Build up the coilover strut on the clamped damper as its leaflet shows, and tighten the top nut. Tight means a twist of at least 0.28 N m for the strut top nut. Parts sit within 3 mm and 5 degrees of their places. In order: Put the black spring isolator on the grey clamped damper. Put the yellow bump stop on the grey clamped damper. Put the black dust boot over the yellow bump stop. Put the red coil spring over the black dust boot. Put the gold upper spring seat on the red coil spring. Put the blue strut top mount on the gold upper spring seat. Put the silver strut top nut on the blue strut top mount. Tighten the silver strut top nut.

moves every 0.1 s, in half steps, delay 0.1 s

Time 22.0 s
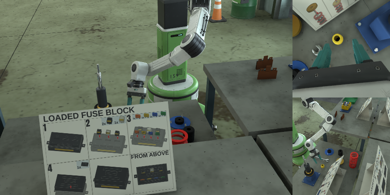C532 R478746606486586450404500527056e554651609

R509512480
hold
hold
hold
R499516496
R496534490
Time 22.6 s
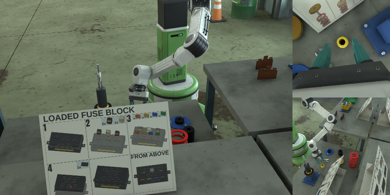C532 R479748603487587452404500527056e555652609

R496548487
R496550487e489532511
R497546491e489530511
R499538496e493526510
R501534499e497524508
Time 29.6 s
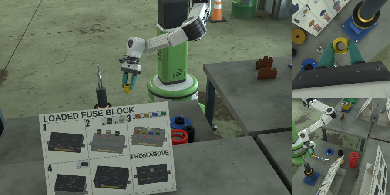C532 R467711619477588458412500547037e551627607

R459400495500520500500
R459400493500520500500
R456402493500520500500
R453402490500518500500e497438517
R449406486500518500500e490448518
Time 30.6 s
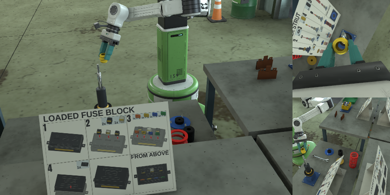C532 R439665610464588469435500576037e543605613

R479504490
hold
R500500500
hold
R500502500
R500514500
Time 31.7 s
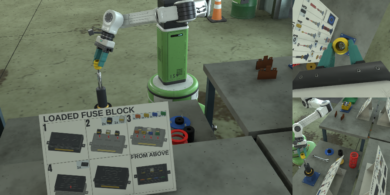C532 R435674608463588470437500578037e541612612

R500562500
R500562500
R500560500
R500558500
R501548501
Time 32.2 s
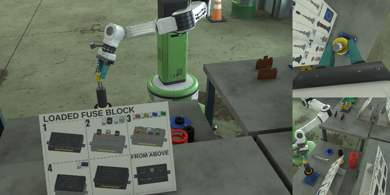C532 R435693608463588470437500578037e539624611

R500534500e497514500
R500526500e496508501
R500520500e496510501
R501512501e501512499
Re500502500
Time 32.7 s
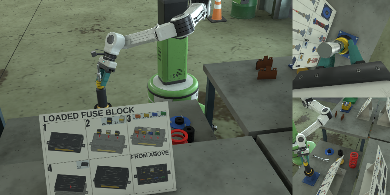C532 R435701608462588470437500578037e539628611

hold
hold
R500500500
hold
hold
hold
R500500500500500500514
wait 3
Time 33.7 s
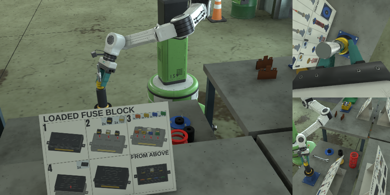C532 R435701608462588470437500578037e538628611

hold
hold
hold
hold
R515486513
R532472524
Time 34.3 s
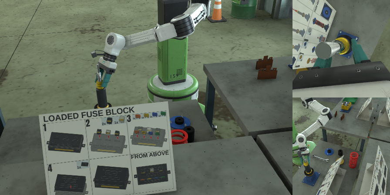C532 R435701608462588470437500578051e538628611

R556466529500492500500
R576472526500484500500
R593496503500476500500e561486485
R602524481501470499503
R605540467501466499500
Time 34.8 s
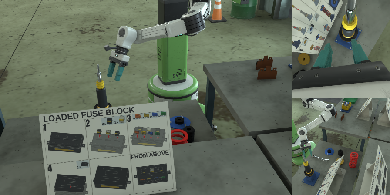C532 R456697612468588464425499566051e554623607

R603542465499464499508
R602544464499464499500
R601544463500466500506e568522495
R601544463500466500500
R602542464500466500506
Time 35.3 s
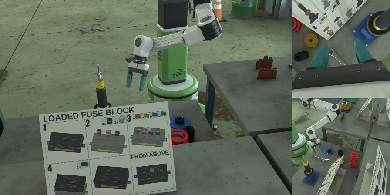C532 R484709602481587456408500539065e573630605

R603542465500466500500
R603542465499466499505e569522508
R602542467500466497500e566522510
R603542465501466499500e571526515
R605542467500466500500e571524517
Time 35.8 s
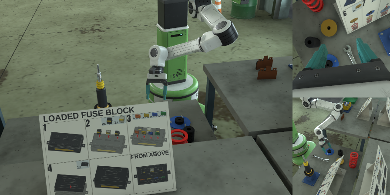C532 R511720593496588452400500509076e592638607

R605544470500466500500e565526520
R602544470500466500500e562528523
R599548470500466500503e558528524
R589552471499468499500e548530523
R578554471499470499500e534534520
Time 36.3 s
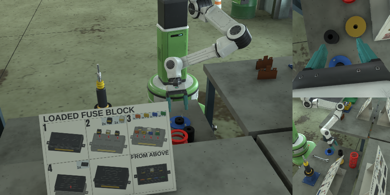C532 R537733584511588453402500478076e609645613

R554548478500476500500e520532514
R530540485500482500500e507524507
R511522492e500516503
hold
hold
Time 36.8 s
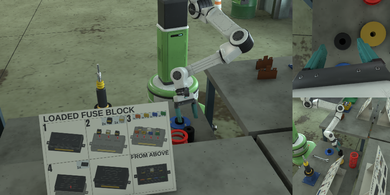C532 R545741581517588455406500465079e611650615

hold
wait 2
R500516494
R503534489
R503546486
R502546487
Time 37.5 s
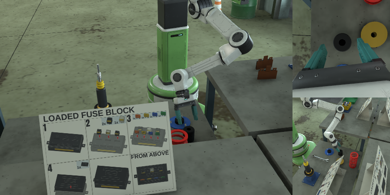C532 R546746579517588455406500465079e610655616

R501544493e489524503
R500540497e487520501
R501534499
R500530500
R500516500
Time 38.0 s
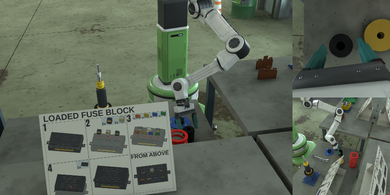C532 R546757577517588455406500465079e607661616

hold
hold
R499500501500500500476
hold
hold
hold
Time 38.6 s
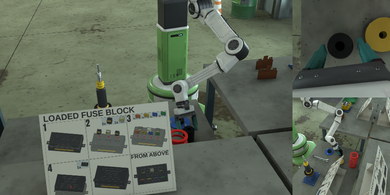C532 R546758577517588455406500465073e607661617

hold
hold
hold
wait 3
R500478500
R500456500
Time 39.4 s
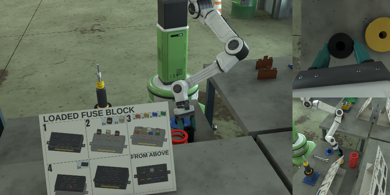C532 R546758577517588455406500465059e607661617

R499436499500508500500
R496424499500516500500e520438492
R494410497500524500500e523420492
R490398496500530500500e524412496
R483392494500532500500e521402499
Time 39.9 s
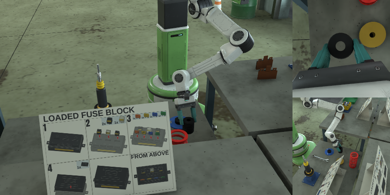C532 R545738577511587453402500478059e613643615

R479390493500532500500
R476392493501532499500
R472392491501530499500e506404509
R465394490500530500500e496404510
R462396490501532501500e496408516
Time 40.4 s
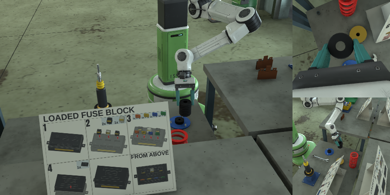C532 R538710575497588452400500507059e616617617

R456400490501532501500e496430516
R451400490500532500500e497448514
R445404490500532500500e494466508
R441406488500532500500e490480501
R434410490500532500500e484496493
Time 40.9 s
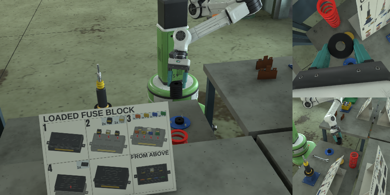C532 R526683572483588455407500536059e614604620

R428412492500532500500e473490490
R424418494500532500500e465496484
R418422497500532500500e456502478
R414432501500530500500
R407438505499530501500
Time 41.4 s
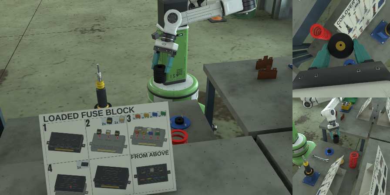C532 R508663571471588462420500560059e607603616

R401446511499532501500
R399454518500532500500
R397464526500532500500
R397474535500532500500
R396486543499532501500
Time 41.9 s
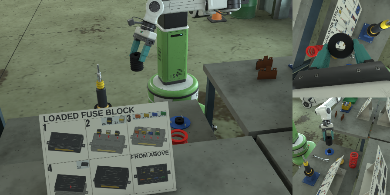C532 R482650574461588471440500580059e588601611

R401496550499532501500
R406508559500532500500
R409514564500532500500
R415522570500530500500
R420526573500530500500
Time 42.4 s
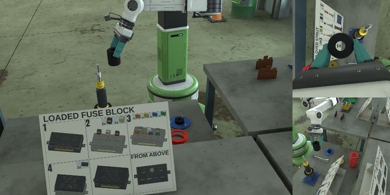C532 R456650588455588484467500594059e567603609

R426526573500530500500
R432526567501528501500
R447520552500522503500
R464514535499516501500
R481506518500508500500
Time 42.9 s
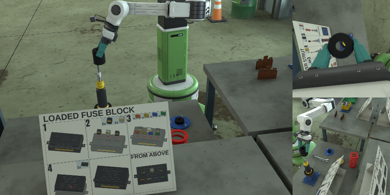C532 R436657607452587496493500600059e550610610

hold
hold
hold
R501514501
R501532501
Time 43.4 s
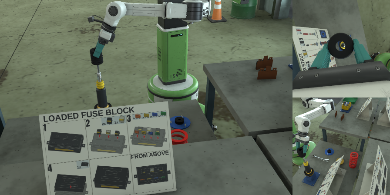C532 R435659608452588498495500600059e549610610

R501548501
R500556500
R500562500
R499562501
R501562501
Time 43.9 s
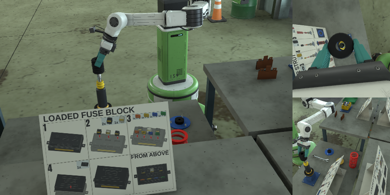C532 R435674608452588498495500600059e549618609

R501562501
R500562500
R500562500
R500560500
R500556500
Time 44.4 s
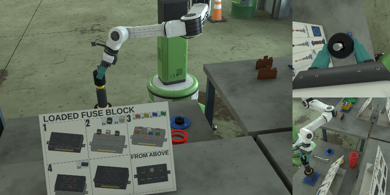C532 R435690608452587497495500600059e548628608

R501548501
R500534503
R500526503
R500520503
R501512501
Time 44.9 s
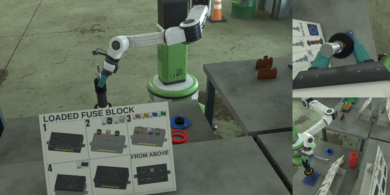C532 R435700608452588497494500600059e548634608

hold
hold
R500500500500500500500
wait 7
R500500500500500500513
hold
hold
hold
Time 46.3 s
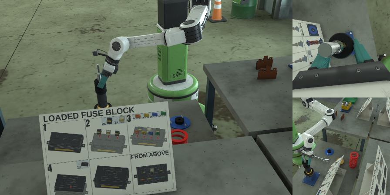C532 R435700608451587497494500600068e548634608

hold
hold
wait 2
R518486502
R540474503
R561456502500496500500
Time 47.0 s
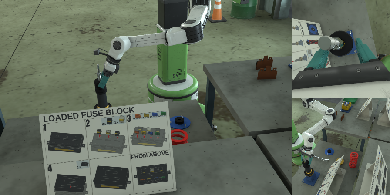C532 R437698608451587497495500600072e550633607

R576448498500490500500
R589450482500480500500
R595462465501470499500
R597474450501466499500
R595484440500466497505
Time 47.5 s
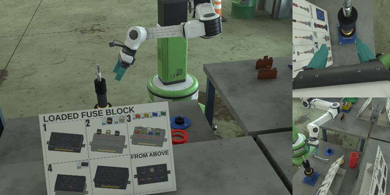C532 R462686602453587488475500597072e575625605

R592494431501466499500
R588498427500466500509e572490510
R587502423500466500500
R584504423499466499505
R584506420500466497500
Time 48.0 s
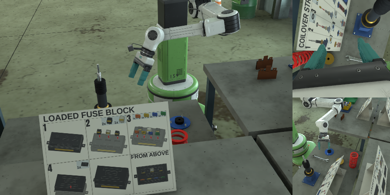C532 R485686582459587474446500584086e594624608

R581508420501466499504
R580508419500466500500
R578510417500466500504
R577512416500466500500
R576514414500466500500e521506507
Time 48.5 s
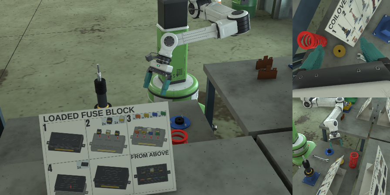C532 R507688560469588463422499563094e605626611

R573518414499466499500e513506504
R570522414499466499500e504510501
R563532413500466500500
R554542416500466500500
R537558427500468500500
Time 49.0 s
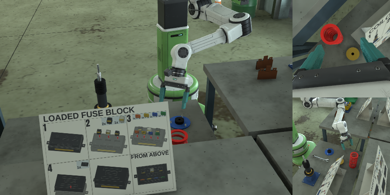C532 R524696537483588456407499536094e605631611

R524568439499470499500
R510562459499478499500
R502546476499484499500
R499524490
hold
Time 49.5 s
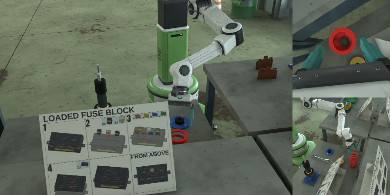C532 R528710527491588454402500518094e598639608

hold
hold
R496516493
R494534486
R494540486
R496534490
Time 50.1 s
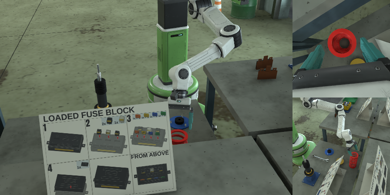C532 R527714526492588454402500518094e595643608

R499530496
R501530499
R500528500
R499528501
R499526501
